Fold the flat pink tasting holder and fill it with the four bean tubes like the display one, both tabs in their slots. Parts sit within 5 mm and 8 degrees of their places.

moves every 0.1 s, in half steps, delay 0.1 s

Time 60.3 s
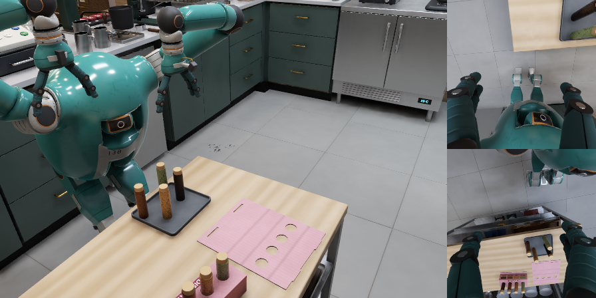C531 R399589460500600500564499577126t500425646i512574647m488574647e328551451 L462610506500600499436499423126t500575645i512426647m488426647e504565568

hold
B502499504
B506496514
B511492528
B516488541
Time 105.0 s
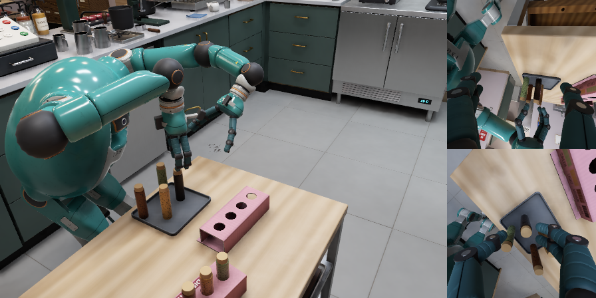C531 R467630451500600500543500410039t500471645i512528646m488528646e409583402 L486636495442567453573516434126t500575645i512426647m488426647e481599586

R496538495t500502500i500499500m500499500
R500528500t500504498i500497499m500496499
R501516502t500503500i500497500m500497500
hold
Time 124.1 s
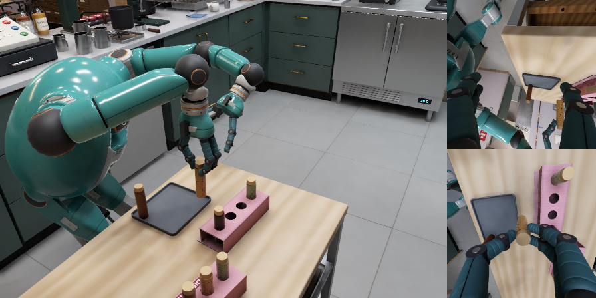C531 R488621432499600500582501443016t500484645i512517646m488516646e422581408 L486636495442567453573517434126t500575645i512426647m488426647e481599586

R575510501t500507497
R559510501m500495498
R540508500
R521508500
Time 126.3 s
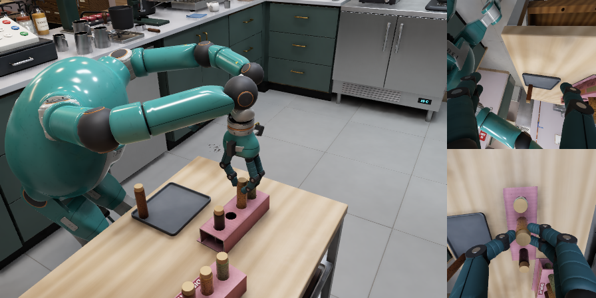C531 R508635429500600500582500443016t500484645i512517646m488517646e435587414 L486636495442567453573516434126t500575645i512426647m488426647e481599586

R500520500
R500506500
R500502500
hold
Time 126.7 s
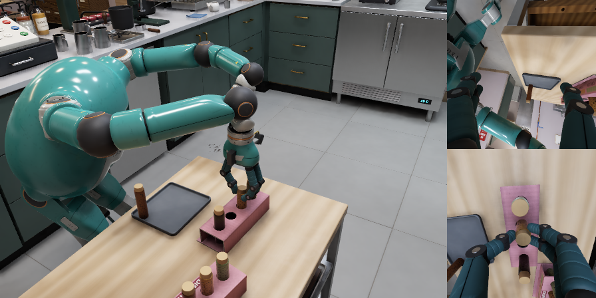C531 R508638429500600500582500443016t500484645i512517646m488517646e435588413 L486636495442567453573516434126t500575645i512426647m488426647e481599586

hold
Rt500506498i500495498m500496499
Rt500502499i500498499m500498499
Rt500499500i500501500m500501500
Rt500498500i500502500m500502500
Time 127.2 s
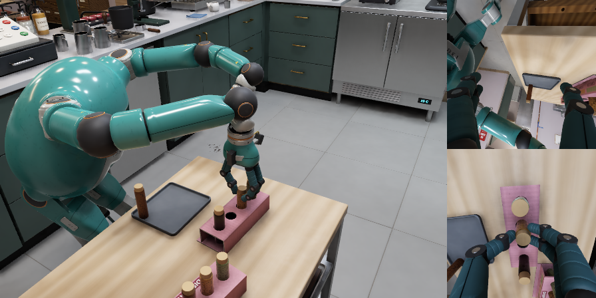C531 R508638429500600500582500443017t500483645i512518646m488517646e435588413 L486636495442567453573516434126t500575645i512426647m488426647e481599586

Rt500497500i500503500m500503500
Rt500496500i500504500m500504500
Rt500488500i500512500m500512500
Rt500488500m500512500
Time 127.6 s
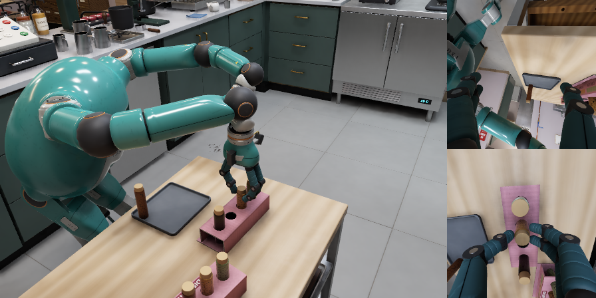C531 R508638429500600500582500443030t500476645i512524646m488523646e435588413 L486636495442567453573516434126t500575645i512426647m488426647e481599586

Rt500491500
hold
R500498500t500498500
R500486500e498486504
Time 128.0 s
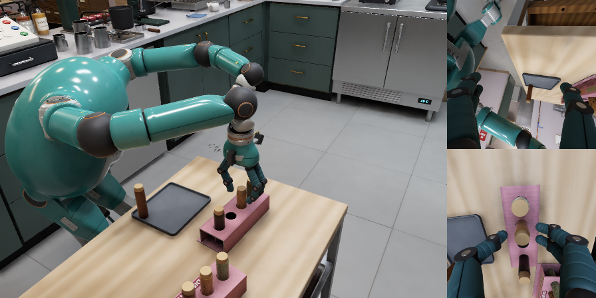C531 R508638429500600500582500443047t500468645i512531646m488532646e435588413 L486636495442567453573516434126t500575645i512426647m488426647e481599586

R498472501
R486460502
R467456502
R440466502
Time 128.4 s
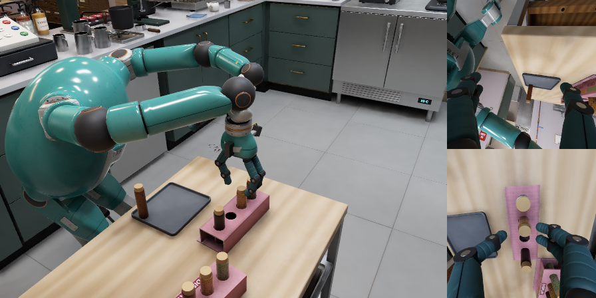C531 R505630429500600500582500443047t500467645i512532646m488532646e432584413 L486636495442567453573517434126t500575645i512426647m488426647e481600586

R416482504
R402496506
R395500507
R393502506
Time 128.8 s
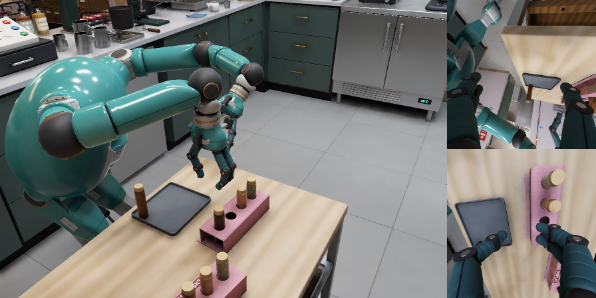C531 R484627430501600499582499443047t500467645i512532646m488532646e415584403 L486636495442567453573516434126t500575645i512426647m488426647e481600586

R393504506
R392504507
R392502507
R396502506
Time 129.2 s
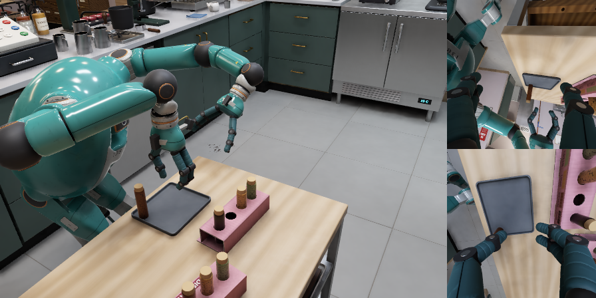C531 R460628431501600499582499443047t500467645i512532646m488532646e394586398 L486636495442567453573516434126t500575645i512426647m488426647e481600586

R406502505
R430502505
R454500503
R479500500e485512498
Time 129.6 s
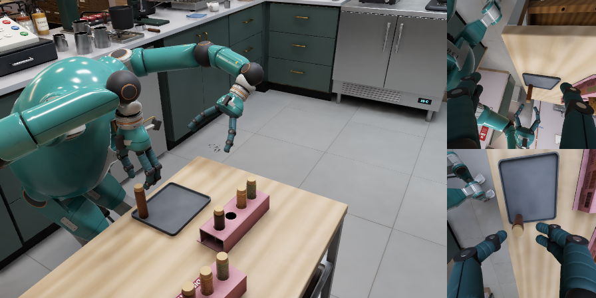C531 R444628432500600500582500443047t500467645i512532646m488532646e380587397 L486636495442567453573516434126t500575645i512426647m488426647e481600586

Re499506498
hold
hold
hold
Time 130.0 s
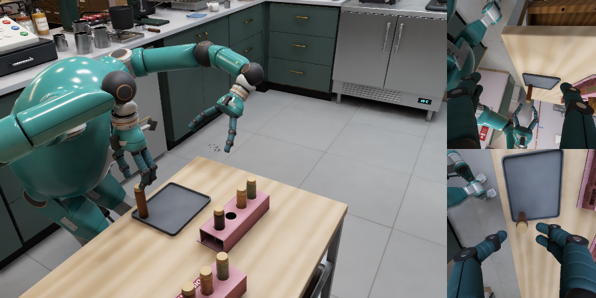C531 R444628432500600500582500443047t500467645i512532646m488532646e380588397 L486636495442567453573516434126t500575645i512426647m488426647e481599586

R500514500t500508500i500492500m500492500
R501528502t500511500i500488500m500489500
R501536502t500511500i500488500m500489500
R500538500t500507500i500493500
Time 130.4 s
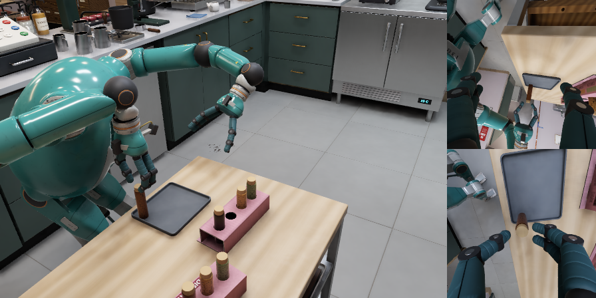C531 R444633432500600500582500443028t500477645i512522646m488523646e379588397 L486636495442567453573516434126t500575645i512426647m488426647e481599586

R499530498t500504499i500498499
R500516500t500502500i500498500m500498500
Ri500499500
Rt500505499i500496499m500497499
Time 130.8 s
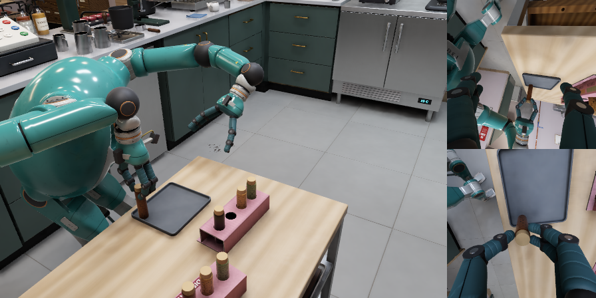C531 R444638432500600500582500443021t500481645i512519646m488519646e378589397 L486636495442567453573516434126t500575645i512426647m488426647e481599586

Rt500502500i500498500m500498500
R500498500t500503499i500498499m500498499
R500486500t500507497i500494498m500495498
R500472500t500511495i500491497m500491497
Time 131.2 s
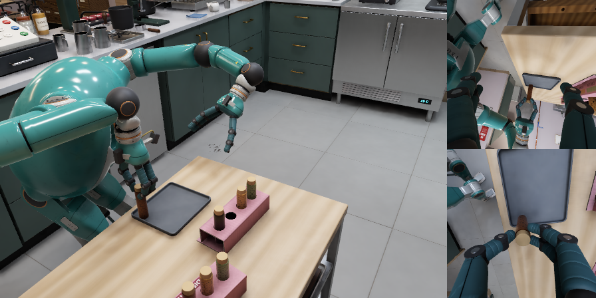C531 R444636432500600500582500443017t500482645i512517646m488517646e378589397 L486636495442567453573516434126t500575645i512426647m488426647e481599586

R507452499t500511496i500491497
R520436498
R544438493t500508498i500493498m500494499
R567450489t500507498m500495499
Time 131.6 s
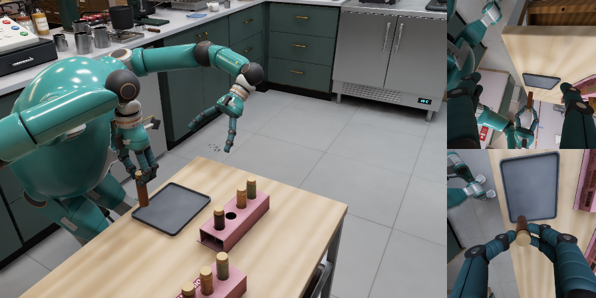C531 R449624431500600500582500443016t500483644i512517646m488517646e385587397 L486636495442567453573516434126t500575645i512426647m488426647e481599586

R587470485t500509497i500492498m500493498
R599490483t500510496i500491497m500492497
R602500483t500511496e582488518
R605502483i500490497m500491497e579486524
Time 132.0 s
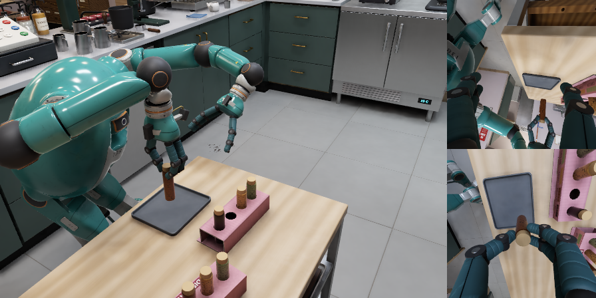C531 R470621428499600500582501443016t500483645i512517646m488516646e403584400 L486636495442567453573517434126t500575645i512426647m488426647e481599586

R605502483
R602506483t500510496i500491497m500492497
R590510485m500492498
R573512486m500493498
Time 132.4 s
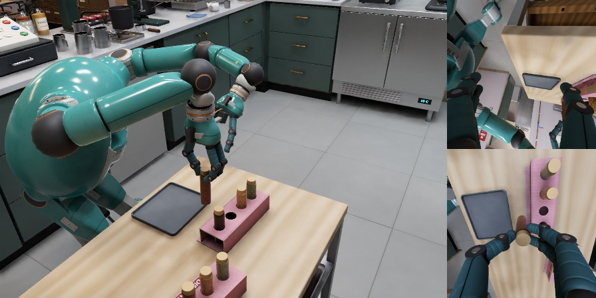C531 R491622425499600500582501443016t500483645i512516646m488516646e421583407 L486636495442567453573517434126t500575645i512426647m488426647e481600586

R550510491t500509497i500492497
R527508495
R511504498
Rt500509497
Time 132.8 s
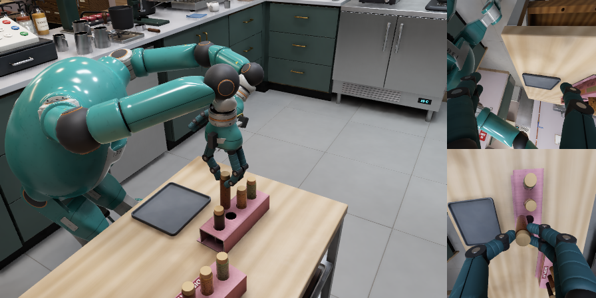C531 R499623423500600500582500443016t500483645i512516646m488516646e427584410 L486636495442567453573516434126t500575645i512426647m488426647e481600586

Ri500493498m500494498
hold
Rt500508497
Rt500506498i500494498m500495499
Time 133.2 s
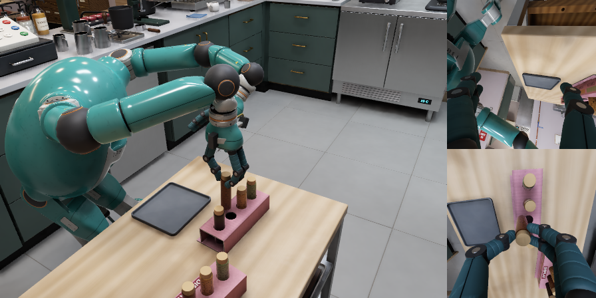C531 R499623423500600500582500443016t500483645i512517646m488516646e427584410 L486636495442567453573516434126t500575645i512426647m488426647e481600586

Rt500505498i500495498m500497499
hold
hold
R510500484
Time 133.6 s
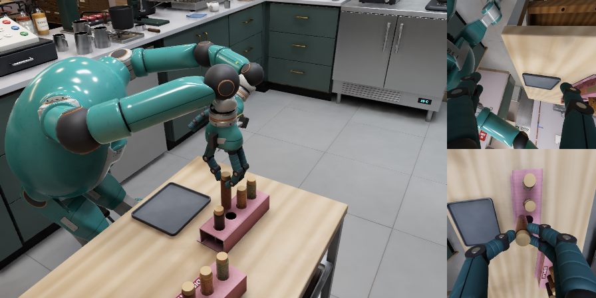C531 R499623423500600500582500443017t500483645i512517646m488517646e427584410 L486636495442567453573516434126t500575645i512426647m488426647e481600586

R519500470
R516506478
R506512492
R500514500
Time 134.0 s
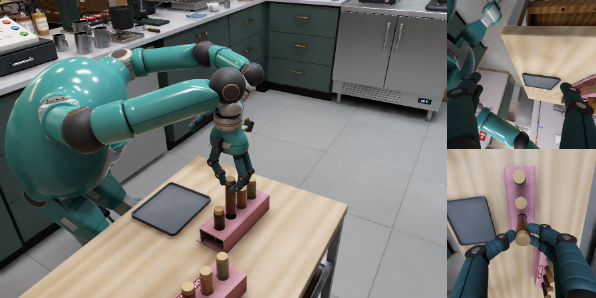C531 R502625419500600500582500443017t500483645i512517646m488517646e429584411 L486636495442567453573517434126t500575645i512426647m488426647e481600586

R500514500
R500520500
R500532500
R500546500
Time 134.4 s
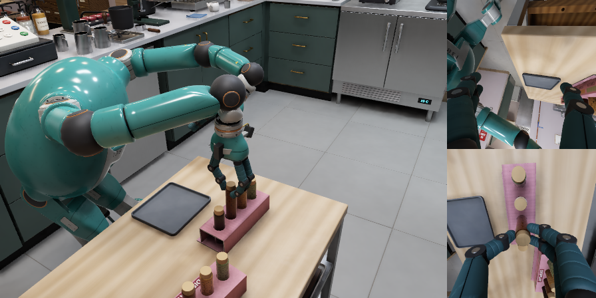C531 R502630419500600500582500443017t500483645i512517646m488517646e428586410 L486636495442567453573516434126t500575645i512426647m488426647e481600586

R500550500
R499538498e495506494
R500520500
hold
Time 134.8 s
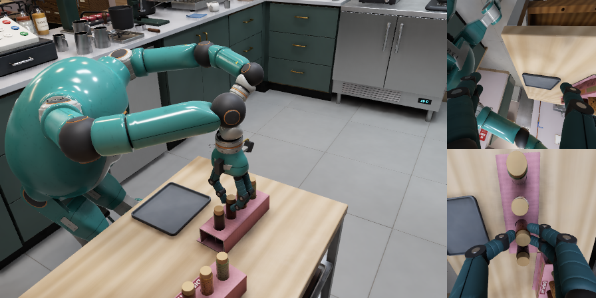C531 R502637419500600500582500443017t500483645i512517646m488517646e428588408 L486636495442567453573516434126t500575645i512426647m488426647e481599586

R500504500
Rm500495498
hold
Rt500504499i500496499m500497499
R500500500t500502500i500499500m500499500
Rt500499500i500501500m500501500
Rt500498500i500502500m500503500
Rt500497500i500503500m500504500
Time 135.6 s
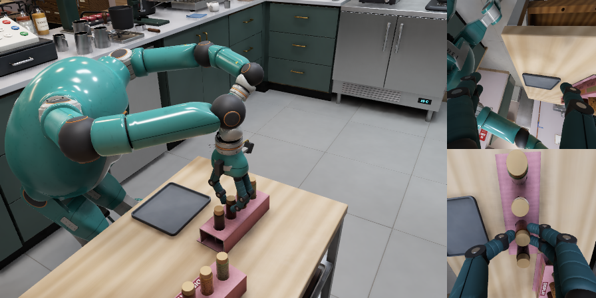C531 R502638419500600500582500443019t500481645i512518646m488517646e427588408 L486636495442567453573516434126t500575645i512426647m488426647e481599586

Rt500496500i500505500m500505500
Rt500488500i500512500m500512500
Rt500488500i500512500
Rm500508500
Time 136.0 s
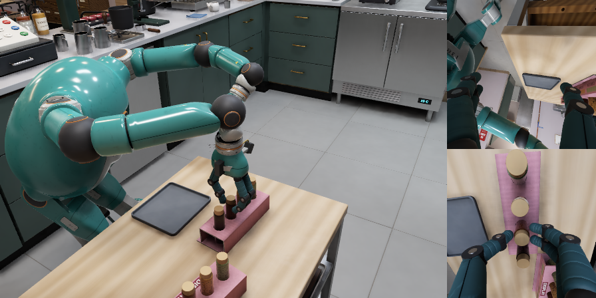C531 R502638419500600500582500443035t500473645i512526646m488526646e427588408 L486636495442567453573516434126t500575645i512426647m488426647e481599586

hold
R500498500
R500486500
R498472501
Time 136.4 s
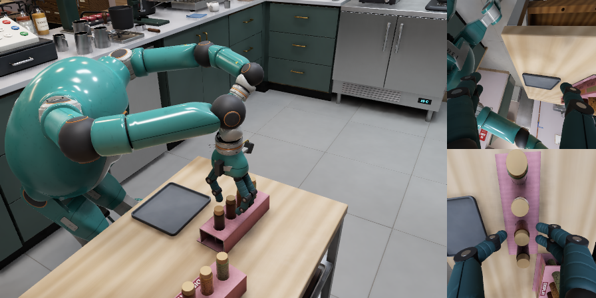C531 R502638419500600500582500443047t500467645i512532646m488531646e427588408 L486636495442567453573516434126t500575645i512426647m488426647e481599586

R493452504
R484436509
R463434519
R444440527
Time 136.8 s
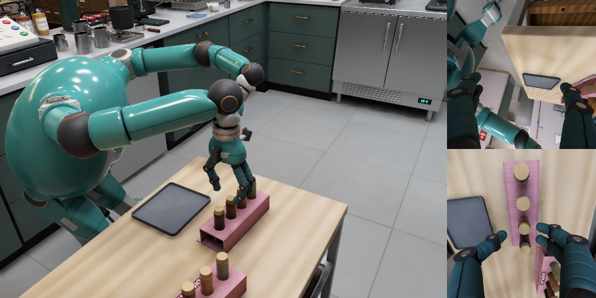C531 R499626421500600500582500443047t500467645i512532646m488531646e425584408 L486636495442567453573517434126t500575645i512426647m488426647e481599586

R433446532
R430454532
R444466527
R465478517
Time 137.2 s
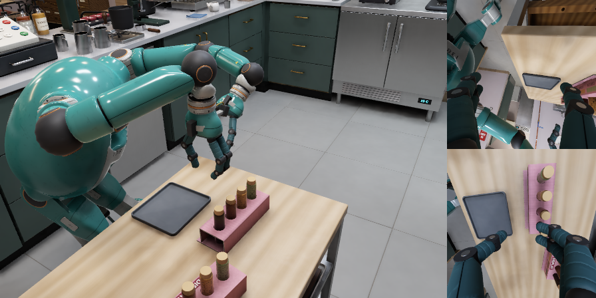C531 R485615427501600499582499443047t500467645i512532646m488531646e416581405 L486636495442567453573516434126t500575645i512426647m488426647e481599586

R484490509
hold
hold
hold
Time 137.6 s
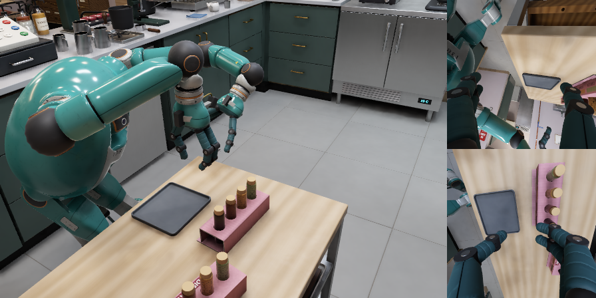C531 R481613429500600500582500443047t500467645i512532646m488531646e415581404 L486636495442567453573517434126t500575645i512426647m488426647e481599586

hold
hold
hold
hold
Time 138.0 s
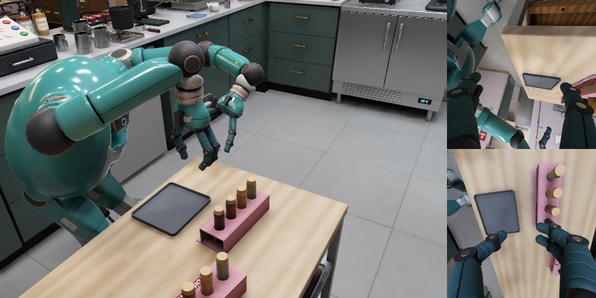C531 R481613429500600500582500443047t500467645i512532646m488531646e415581404 L486636495442567453573516434126t500575645i512426647m488426647e481599586

hold
hold
hold
hold
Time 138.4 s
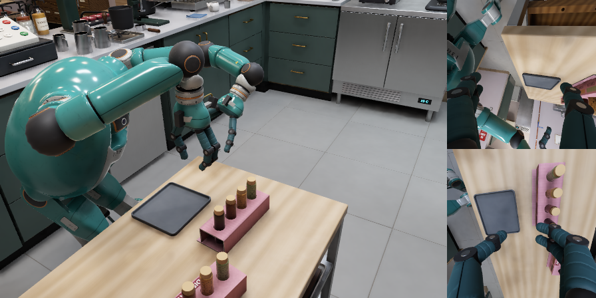C531 R481613429500600500582500443047t500467645i512532646m488531646e415581404 L486636495442567453573516434126t500575645i512426647m488426647e481599586

done
